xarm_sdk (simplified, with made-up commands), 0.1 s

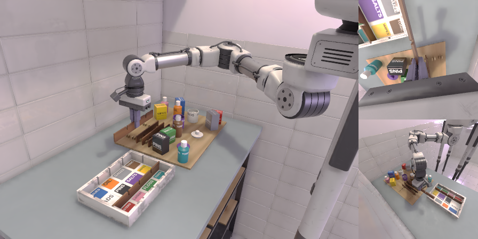R 757 120 123, 0 -1 -100, 99 17 0, 4. Base. Camera 140 711 562, 52 -74 -44, -80 -60 6
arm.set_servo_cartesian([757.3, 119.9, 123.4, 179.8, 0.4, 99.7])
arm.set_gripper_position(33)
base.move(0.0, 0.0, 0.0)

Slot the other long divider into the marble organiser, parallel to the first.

arm.set_servo_cartesian([729.0, 164.5, 123.4, 180.0, 0.2, 99.7])
arm.set_gripper_position(2)
base.move(-0.2, 0.1, 0.0)
